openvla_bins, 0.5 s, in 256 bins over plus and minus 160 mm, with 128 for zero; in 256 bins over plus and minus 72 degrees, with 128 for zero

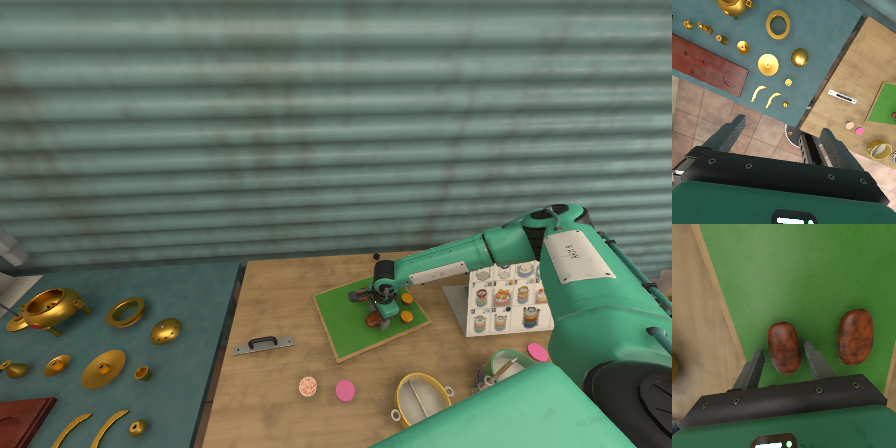R 138 301 811, 0 76 65, -38 -60 71, 59. L -547 63 368, 0 76 65, 94 -22 26, 110. Base. Head -20 40. Camera 788, 0 -76 -65

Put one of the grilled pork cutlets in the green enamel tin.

128 130 130 128 128 128 91 128 128 128 128 128 128 255 128 128 128 128 128
